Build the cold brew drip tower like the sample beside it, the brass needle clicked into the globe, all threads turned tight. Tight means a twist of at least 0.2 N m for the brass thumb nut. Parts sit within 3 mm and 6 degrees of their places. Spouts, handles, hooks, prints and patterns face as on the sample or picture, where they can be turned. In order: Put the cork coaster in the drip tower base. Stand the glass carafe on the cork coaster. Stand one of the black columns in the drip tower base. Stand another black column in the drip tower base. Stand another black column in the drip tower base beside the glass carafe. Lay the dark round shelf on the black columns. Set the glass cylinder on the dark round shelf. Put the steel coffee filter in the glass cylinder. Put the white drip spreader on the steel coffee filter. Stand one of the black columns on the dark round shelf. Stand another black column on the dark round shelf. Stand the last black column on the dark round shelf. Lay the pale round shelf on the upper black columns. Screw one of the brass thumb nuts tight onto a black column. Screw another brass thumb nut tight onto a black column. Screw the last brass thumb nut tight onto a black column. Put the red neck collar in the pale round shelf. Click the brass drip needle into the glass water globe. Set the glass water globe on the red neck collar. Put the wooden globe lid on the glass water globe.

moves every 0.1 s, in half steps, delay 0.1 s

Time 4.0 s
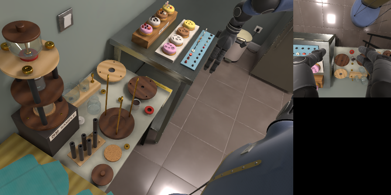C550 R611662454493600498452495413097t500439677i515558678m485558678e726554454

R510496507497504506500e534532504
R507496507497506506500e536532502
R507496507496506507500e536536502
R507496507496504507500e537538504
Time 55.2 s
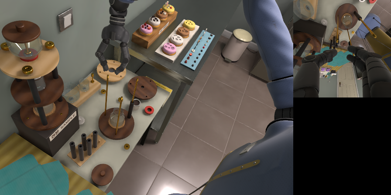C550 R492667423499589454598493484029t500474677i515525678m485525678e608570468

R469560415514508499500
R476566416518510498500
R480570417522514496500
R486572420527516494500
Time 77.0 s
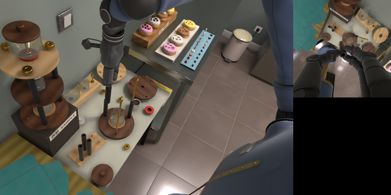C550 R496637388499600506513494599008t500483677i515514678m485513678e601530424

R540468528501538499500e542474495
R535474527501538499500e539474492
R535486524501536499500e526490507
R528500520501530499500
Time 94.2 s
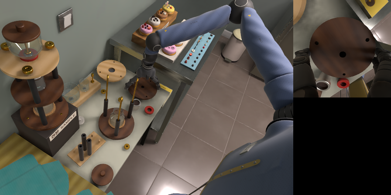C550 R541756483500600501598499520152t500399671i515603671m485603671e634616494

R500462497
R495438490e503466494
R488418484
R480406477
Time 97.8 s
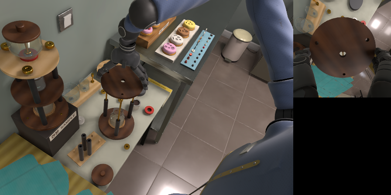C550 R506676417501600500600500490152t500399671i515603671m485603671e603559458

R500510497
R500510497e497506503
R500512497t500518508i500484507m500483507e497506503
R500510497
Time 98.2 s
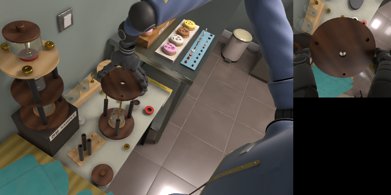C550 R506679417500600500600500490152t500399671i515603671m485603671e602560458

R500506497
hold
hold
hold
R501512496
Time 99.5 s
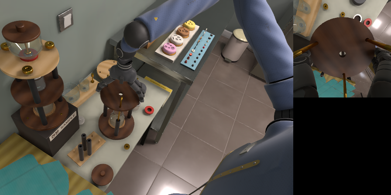C550 R506701417501600500599499490152t500398671i515602671m485602671e595573463

R500552497500500503500e485538511
R500554497e485538511
R500552497
R500542497
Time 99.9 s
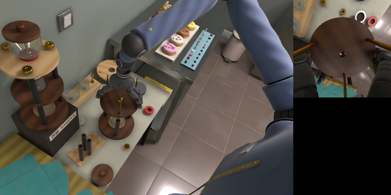C550 R506713417500600501599500490152t500398671i515602671m485602671e592581465

R500534497
R500524497
R500518497
hold
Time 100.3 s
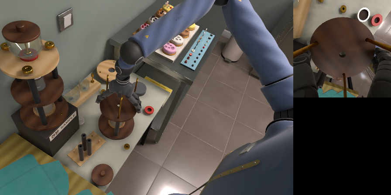C550 R506720417500600500599500490152t500398671i515602671m485602671e590584466

R500500497
hold
hold
R501498499500500500500t500510504i500493503m500492503
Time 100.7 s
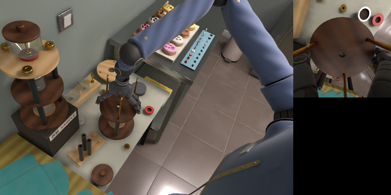C550 R506722417500600500599500490152t500398671i515602671m485602671e589585466

Rt500500499i500500501m500500501
Rt500499499i500502499m500502499
R500496497t500497498i500502498m500502498
Rt500496498i500503497m500503497
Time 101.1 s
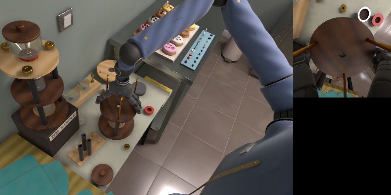C550 R506722418500600500599500490152t500396669i515604670m485604670e589585466

Rt500493495i500505495m500506495
Rt500495496i500504497m500504497
hold
hold
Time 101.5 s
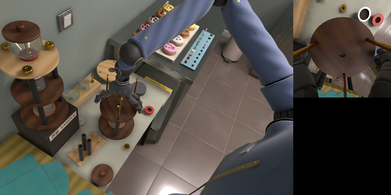C550 R506722418500600500599500490152t500390665i515608666m485609666e590585466

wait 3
R500480497
R500460497
R501436496e517462491
R501418496
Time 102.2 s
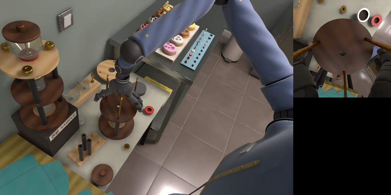C550 R505718418500600500599500490152t500390664i515609666m485609666e591583465

R500406497
R501406499
R500410497e522452485
R500418497e519454482
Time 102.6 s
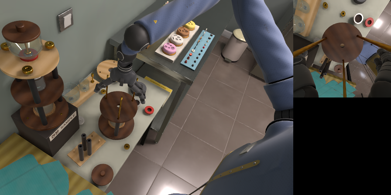C550 R506698417499600500599501490152t500390664i515609666m485609666e597572463

R500436497
R500458497
R500478497
hold
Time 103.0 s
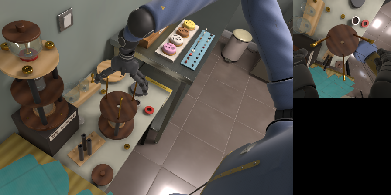C550 R506684417500600500599500490152t500390664i515609666m485609666e601563460

hold
hold
R503490511t500507506i500491507m500492506
R507480531503498500500t500511508i500487509m500488509
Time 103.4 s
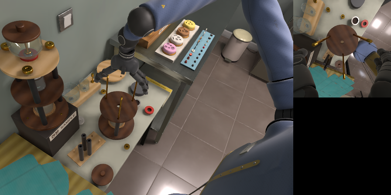C550 R506683418500600500599500490152t500390664i515609666m485609666e601563460

R509472556t500512508i500487509m500488508
R508468575501498499500t500512508i500486507m500488508
R500472589501496499500t500510505i500487504m500488505e524490506
R485480594503496500500t500510503i500488502m500487503
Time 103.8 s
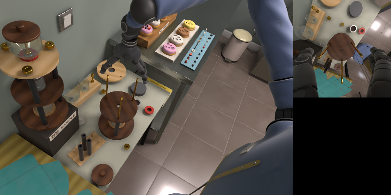C550 R507677435501600501600500492152t500406676i515590677m485592677e609560462

R466496591506496500500t500509501i500489501m500488501
R450516582506496500500t500505500i500488500m500489500
R435534566506496500500t500503500i500488500m500489500
R428546553506496500500t500509500i500489500m500489500
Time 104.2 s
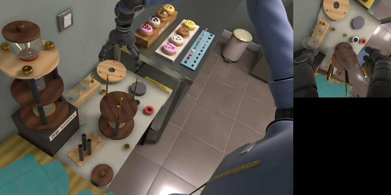C550 R499679453501600503600499495139t500415677i515576678m485578678e606562462

R424554542506496500500t500510500i500489500m500489500e421544477
R422560532504496501500t500510500i500488500m500489500e418548474
R422564524504494501500t500508500i500489500m500489500
R423568520506494503500t500509500i500488500m500489500
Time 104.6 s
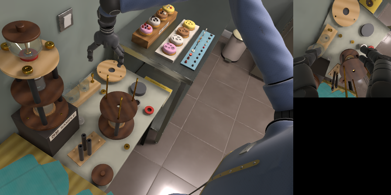C550 R482691463502600505600498498114t500426677i515562678m485564678e589571457

R424572512507494501500t500509500i500488500m500489500e421580477
R425574505507494501500t500510500i500488500m500489500e422592478
R428580497507494501500t500510500i500495500m500489500
R432580492506494503500t500510500i500495500m500495500
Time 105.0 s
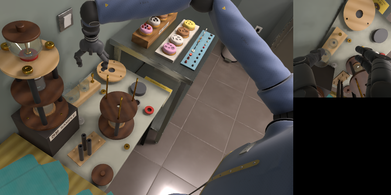C550 R464710466502600509600497504086t500439677i515547678m485549678e568590449

R447580490506494503500t500510500m500496500e441586473
R466576490504496501500t500509500e458586487
R483562492t500499500e473568494
R494542495t500504499i500495499m500494499
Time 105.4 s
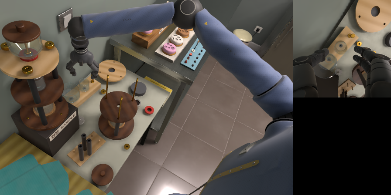C550 R455725466502599511600497507073t500449677i515545678m485545678e559603446

R500520494i500500499m500499500
Ri500501500
Rt500503500i500499500m500499500
Ri500501501m500501500
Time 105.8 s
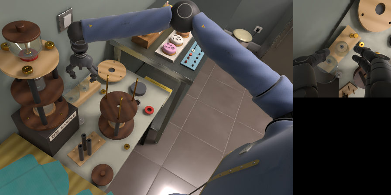C550 R455729466502599511600498507069t500452676i515544678m485543678e558607446

hold
Rt500501500
hold
R503498497
hold
R500498497
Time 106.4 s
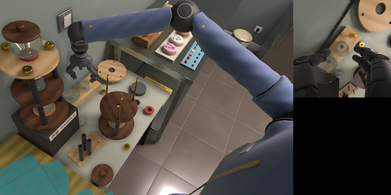C550 R455729466501599511600498507068t500454676i515544678m485544678e558607446

hold
hold
R503510497
R503522497
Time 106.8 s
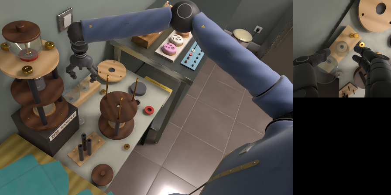C550 R455730466501599511600498507068t500454676i515544678m485544678e558608446

R503530497
R500532497
R500528497
R500522497
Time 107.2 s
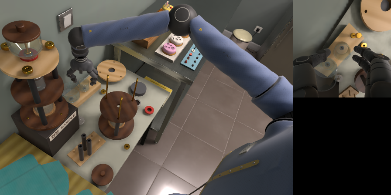C550 R455737465502599511600498507068t500454676i515544678m485544678e557612446

R501510499
hold
hold
hold
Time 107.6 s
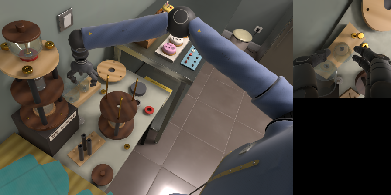C550 R455739466501599511600498507068t500454676i515544678m485544678e557614446

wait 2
Rt500505500i500495500m500495500
hold
Rt500505500i500495500m500495500
Rt500505500i500494500m500495500
Rt500505500i500494500m500495500
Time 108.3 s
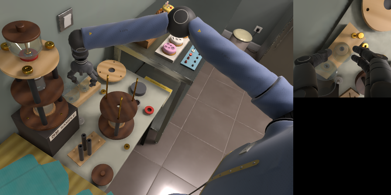C550 R455739466501599511600498507058t500459676i515539679m485539678e557614446

R500496497t500505500i500494500m500495500
Rt500501500i500494500m500495500
Rt500502499i500497499m500498499
Rt500507498i500495498m500495498
Rt500512497i500493497m500493498
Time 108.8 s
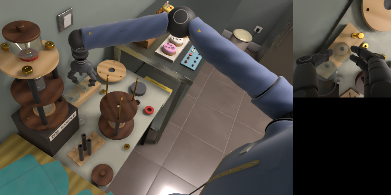C550 R455739466501599511600498507050t500462676i515534678m485535678e557614446

Rt500513497i500491498m500492498
hold
Rm500491498
hold
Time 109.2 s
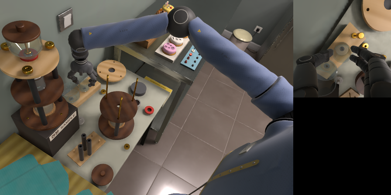C550 R455739466501599511600498507048t500463676i515534678m485534678e557614446

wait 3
R503494497
hold
hold
R500496497
hold
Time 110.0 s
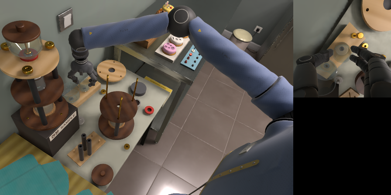C550 R455739466501599511600498507048t500463676i515534678m485534678e557614447

R500494497
R501478496
R501460496
R503446497
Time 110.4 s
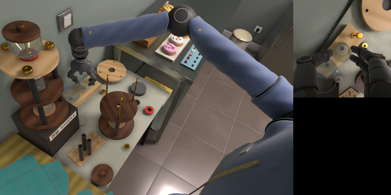C550 R455736465501599511600498507048t500463676i515534678m485534678e557613447

R503438497
R505422494
R509410487500502500500
R517400481500504500500
